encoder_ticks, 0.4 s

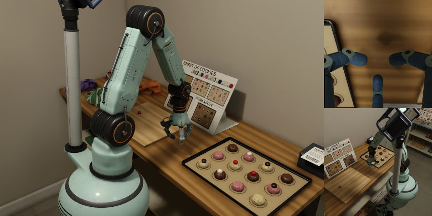R joints -6 14 135 -3 25 -51, 321 35 60, -1 -1 -100, 51 86 -1, 38, tips 0 -27 132, 24 13 132, -24 13 132. Torso joints 289. Base. Camera -448 -835 797, 55 71 -44, 78 -62 -2
1978,2210,3581,2018,2328,1470,38,0,-27,132,24,13,132,-24,13,132,289,0,0,2048

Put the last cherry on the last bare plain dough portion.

1812,2252,3507,1997,2363,1652,38,0,-27,132,24,13,132,-24,14,132,289,0,0,2048
